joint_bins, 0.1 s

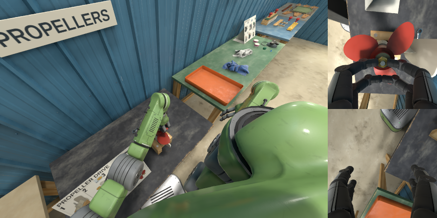R joints 66 -18 80 56 105 165 -9, 247 -565 337, 0 0 -100, 67 74 0, 126, tips 18 -74 147, 18 74 147, -18 74 147, -18 -74 147. L joints -46 5 60 42 129 136 17, 418 -152 277, 0 0 -100, 93 37 0, 14, tips 19 15 131, 18 -15 131, -18 -7 127, -18 6 127. Torso joints 816. Base. Camera 100 -33 934, 54 -24 -81, -40 -92 0

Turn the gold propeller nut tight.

128 128 128 128 128 128 128 255 128 128 128 128 128 128 128 128 128 128 128 128 127 124 135 124 131 125 90 1 128 128 128 128 128 128 128 128 128 128 128 128 128 128 128 128
